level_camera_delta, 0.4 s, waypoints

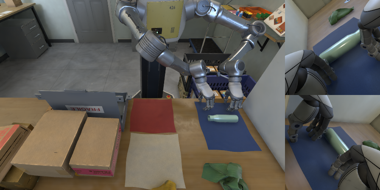R 372 663 610, 0 100 -1, 44 -1 -90, 41, tips 14 22 134, 25 79 136, 6 80 135, -11 80 131. L 508 663 596, 0 100 -2, -3 2 100, 41, tips 14 -22 134, 25 -80 135, 6 -79 136, -11 -80 131. Base. Camera 682, -1 69 72, 100 1 0

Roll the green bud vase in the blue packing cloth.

R500500500500500500501t500499500i500500500m500500500r500500500 L498499500500500500499t500500500i500500500m500500500r500500500 B500500500
